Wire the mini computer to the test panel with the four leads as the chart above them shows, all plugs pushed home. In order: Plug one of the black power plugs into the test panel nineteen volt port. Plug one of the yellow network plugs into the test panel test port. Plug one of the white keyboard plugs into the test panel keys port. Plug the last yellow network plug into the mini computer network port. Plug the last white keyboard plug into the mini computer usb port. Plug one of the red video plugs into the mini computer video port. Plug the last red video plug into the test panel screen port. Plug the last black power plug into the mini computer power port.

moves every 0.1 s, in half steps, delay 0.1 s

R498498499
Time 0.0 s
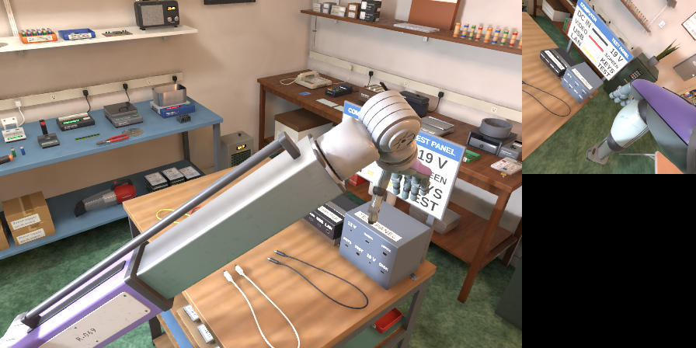C530 R563600396500600500566500575093t515490622i521603619m504605623r487605619l472601598e528565372

R498496499
R498488499e500490500
R498478499e498478499
R498466499e500468500
R498458499e500458500
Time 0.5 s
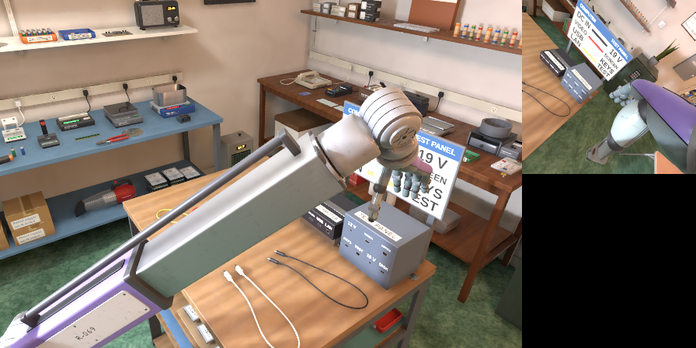C530 R563597396500600500566500575093t515490622i521603619m504605623r487605619l472601598e528562372

R498448499e500450500
R498442499e500444500
R498442499e500444500
R497448501e500448500
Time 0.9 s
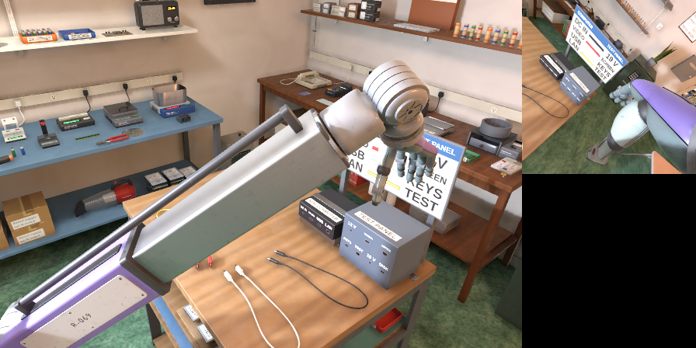C530 R563587396500600500566500575093t515490622i521603619m504605623r487605619l472601598e528551372

R497448501e500450500
R500450500e502452501
R500452500e500452500
R498458499e500458500
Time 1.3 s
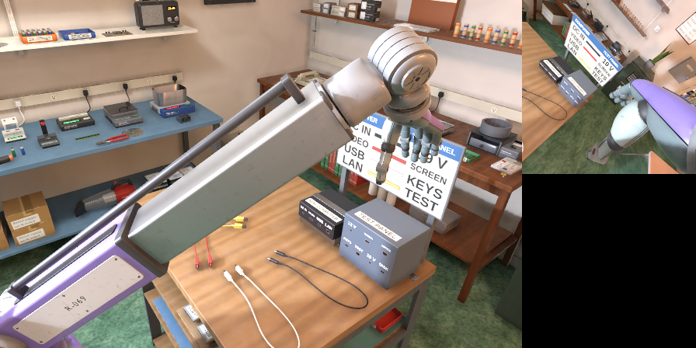C530 R563578396500600500566500575093t515490622i521603619m504605623r487605619l472601598e528544372

R498452499e497452501
R498452499e500454500
R498458499e500458500
R498454499e500456500
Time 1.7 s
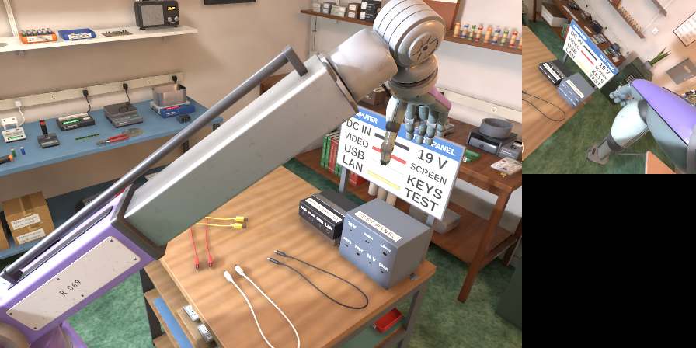C530 R563568396500600500566500575093t515490622i521603619m504605623r487605619l472601598e528533372

R498450499e500452500
R498452499e500454500
R497460501e500462500
R497460501e500462500
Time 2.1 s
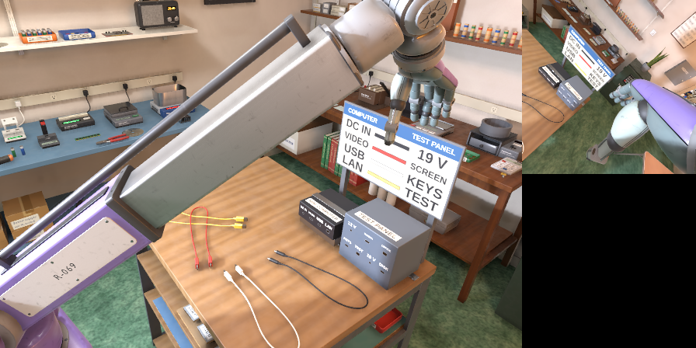C530 R563559396500600500566500575093t515490622i521603619m504605623r487605619l472601598e528524372

R498456499e500458500
R498458499e500458500
R498456499e500458500
R498456499e500458500
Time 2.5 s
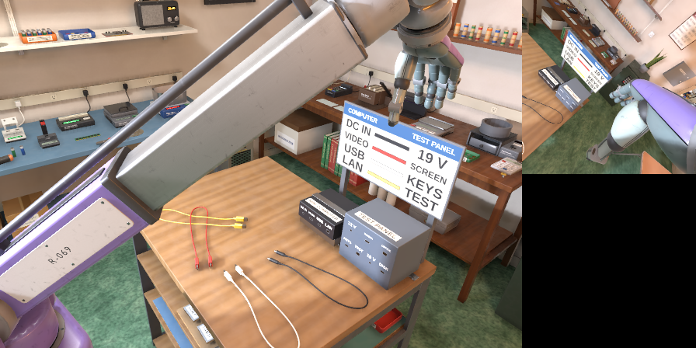C530 R563551396500600500566500575093t515490622i521603619m504605623r487605619l472601598e528516372

R498460499e500460500
R498466499e500466500
R497472501e500474500
R498482499
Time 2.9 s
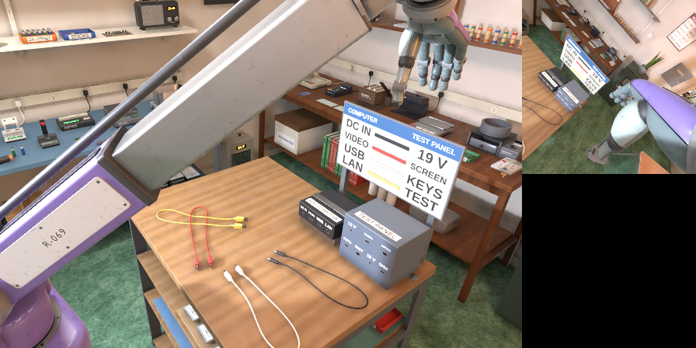C530 R563544396500600500566500575093t515490622i521603619m504605623r487605619l472601598e528509372

hold
hold
hold
hold
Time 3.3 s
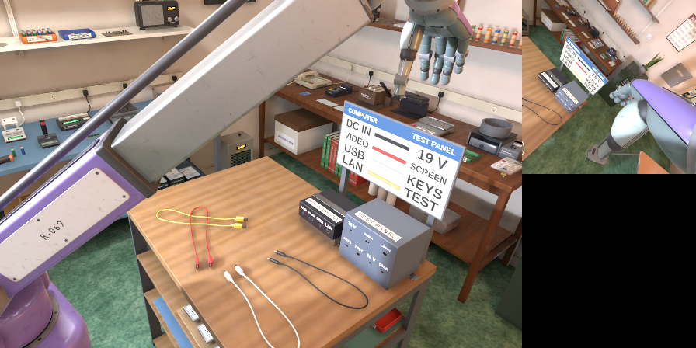C530 R563543396500600500566500575093t515490622i521603619m504605623r487605619l472601598e528508372

B501500497
B504500485
B509500467
B513500453
B515499445
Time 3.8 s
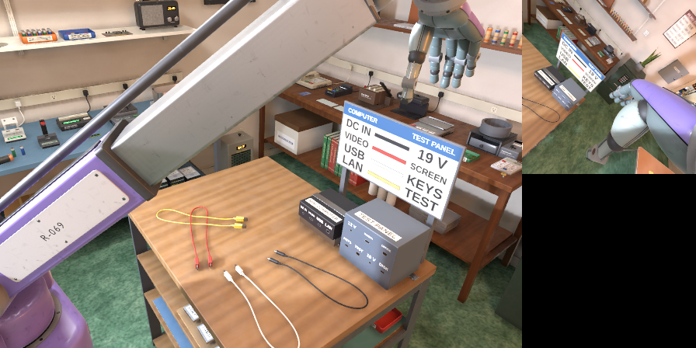C530 R566543389500600500570500571093t515490622i521603619m504605623r487605619l472601598e529508367

B515499446
B512500455
B508500471
hold
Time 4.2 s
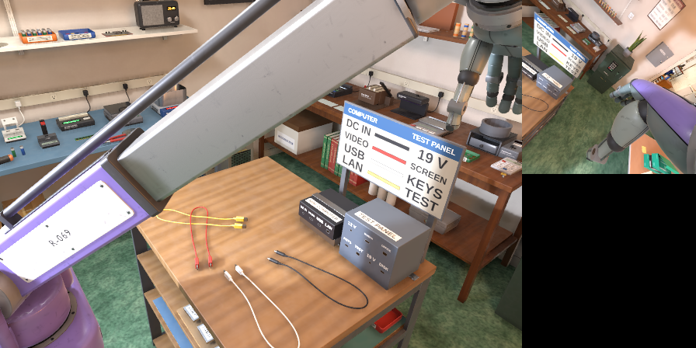C530 R574543363500600500581500559093t515490622i521603619m504605623r487605619l472601598e534508346

hold
hold
R497498501
hold
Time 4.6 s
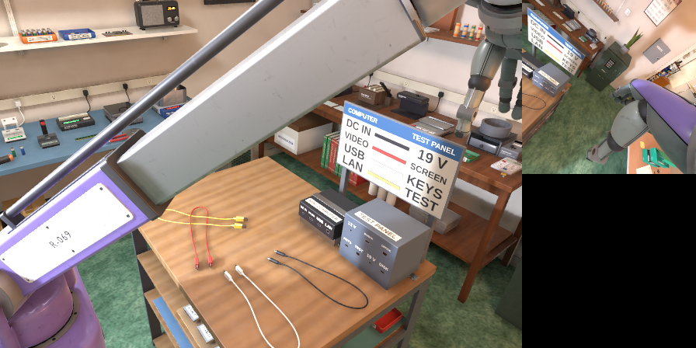C530 R574543361500600500581500558093t515490622i521603619m504605623r487605619l472601598e534508346

hold
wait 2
Ri499500500m500497500
Ri498500500m500484501r500487503l500496502
Ri496500500m500453490r500461499l501477507
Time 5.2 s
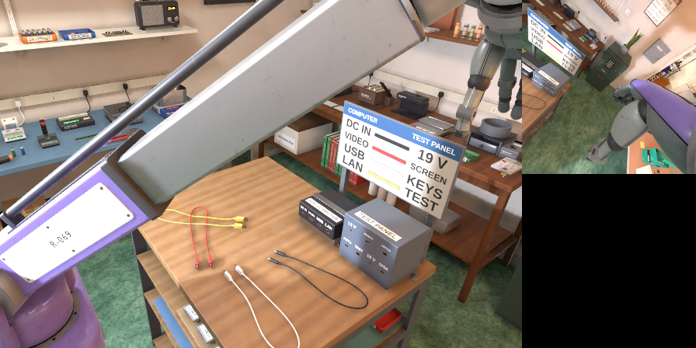C530 R574543362500600500581500558093t515490622i520603619m504601623r487603620l472601599e534508346

Ri495500500m501443474r502436478l506450499
Rm502451465r503443462l509441480
Rr503465461l508455468
Rm501490486r502488476l505479474
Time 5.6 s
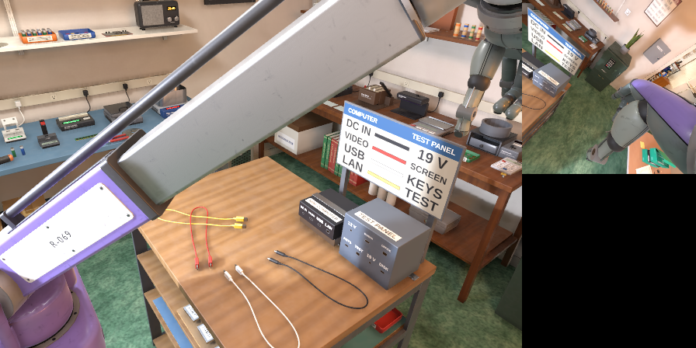C530 R574543362500600500581500558066t515490622i516603619m505539592r490535589l479539587e534508346

Rm501497495
Rt500501500i500499500r501499496l502498493
R495508507t500505500i500496501
R492520514500498500500t500508500i500493502m500500499
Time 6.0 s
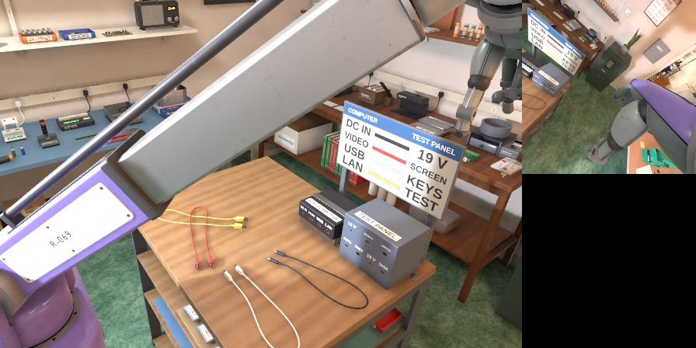C530 R573543362500600500581500558063t515492622i516602619m506537587r492532579l481533572e534509346

R483540530500496500500t500510500i500491503
R477560545502494501500t500510499i500491502
R471582559502494501500t500510494i499490495
R468596567501492503500t500511488i500489489
